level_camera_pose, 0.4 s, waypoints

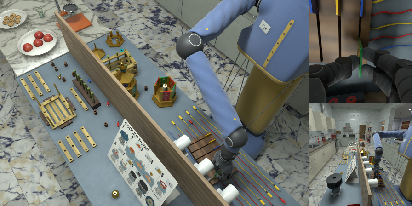R 329 1295 445, 3 100 -5, 46 -5 -89, 0, tips 0 -12 176, 15 10 178, -15 11 178. Base. Camera 2202, 0 83 56, 100 0 0
R582824361503600495546495411000t500500500i500500500m500500500 B500500500

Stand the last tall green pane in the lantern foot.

R582823361503600495545494411000t500510494i500492497m500491496
